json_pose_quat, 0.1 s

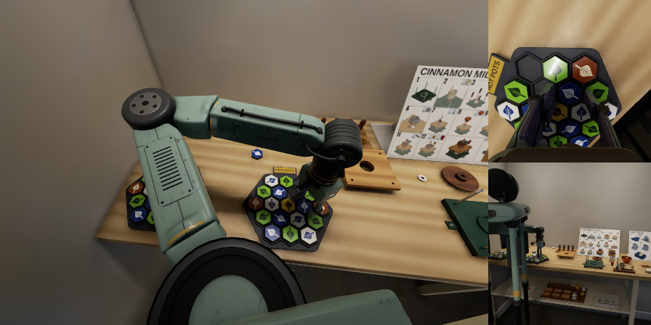R 438 -227 42, 0 0 -100, -96 -28 0, 50. Base. Head -10 52. Camera 230 -13 540, 61 -11 -79, -17 -98 0
{"arm": {"position": [0.438, -0.227, 0.042], "rotation": [0.001, -0.800, 0.600, 0.001], "gripper": 0.050}, "base": [0.000, 0.000, 0.000], "head": [-0.174, 0.905]}

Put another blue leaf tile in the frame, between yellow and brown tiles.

{"arm": {"position": [0.441, -0.227, 0.047]}}
